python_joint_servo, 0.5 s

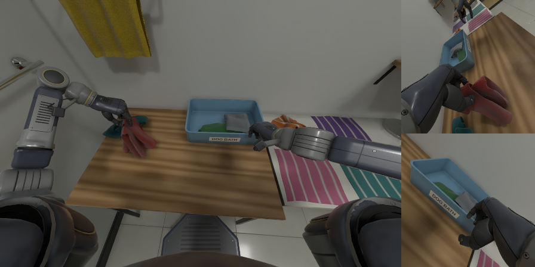R joints 77 102 -104 132 46 -44 70, 417 -214 164, 13 6 -99, 98 16 14, 28, tips 15 17 124, 15 76 125, 6 44 74, -10 40 66, -21 39 59. L joints 59 68 -54 73 97 -104 -68, 482 315 194, 1 -7 -100, -15 99 -7, 7, tips 14 -32 124, 16 -63 125, 7 -45 63, -10 -43 56, -22 -42 51. Torso joints 501. Base. Head 0 52. Camera 108 0 615, 61 0 -79, 0 -100 0
right.servo_j([1.342, 1.788, -1.820, 2.305, 0.808, -0.760, 1.223])
right.gripper.move(0.028)
right.move_thumb(0.015, 0.017, 0.124)
right.move_index(0.015, 0.076, 0.125)
right.move_middle(0.006, 0.044, 0.074)
right.move_ring(-0.010, 0.040, 0.066)
right.move_little(-0.021, 0.039, 0.059)
left.servo_j([1.028, 1.190, -0.935, 1.266, 1.698, -1.814, -1.195])
left.gripper.move(0.007)
left.move_thumb(0.014, -0.032, 0.124)
left.move_index(0.016, -0.063, 0.125)
left.move_middle(0.007, -0.045, 0.063)
left.move_ring(-0.010, -0.043, 0.056)
left.move_little(-0.022, -0.042, 0.051)
torso.move(0.501)
base.move(0.000, 0.000, 0.000)
head.move(0.000, 0.908)

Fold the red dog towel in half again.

right.servo_j([1.451, 1.787, -1.807, 2.246, 0.914, -0.712, 1.064])
right.move_ring(-0.010, 0.040, 0.067)
right.move_little(-0.022, 0.039, 0.059)
left.servo_j([1.073, 1.146, -0.904, 1.494, 1.654, -1.694, -0.810])
left.gripper.move(0.000)
left.move_thumb(0.016, -0.047, 0.119)
left.move_index(0.018, -0.048, 0.120)
left.move_ring(-0.011, -0.043, 0.056)
left.move_little(-0.021, -0.041, 0.052)
